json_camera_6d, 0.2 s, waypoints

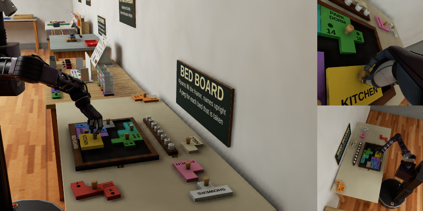R -268 109 1457, -7 97 22, 88 16 -44, 10, tips 13 29 106, 20 53 105, 2 52 103, -8 34 53, -17 33 49. Base. Camera 641, 0 -95 -32
{"arm": {"position": [-0.268, 0.109, 1.457], "rotation": [0.469, -0.166, 0.868, 0.881, 0.164, -0.445], "gripper": 0.010, "thumb": [0.013, 0.029, 0.106], "index": [0.020, 0.053, 0.105], "middle": [0.002, 0.052, 0.103], "ring": [-0.008, 0.034, 0.053], "little": [-0.017, 0.033, 0.049]}, "base": [0.000, 0.000, 0.000]}

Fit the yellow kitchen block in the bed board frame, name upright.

{"arm": {"position": [-0.268, 0.116, 1.460], "rotation": [0.469, -0.166, 0.867, 0.881, 0.162, -0.445], "gripper": 0.000, "thumb": [0.014, 0.048, 0.099], "index": [0.017, 0.045, 0.102], "middle": [0.003, 0.043, 0.099], "ring": [-0.008, 0.034, 0.054], "little": [-0.018, 0.033, 0.049]}, "base": [0.000, 0.000, 0.000]}
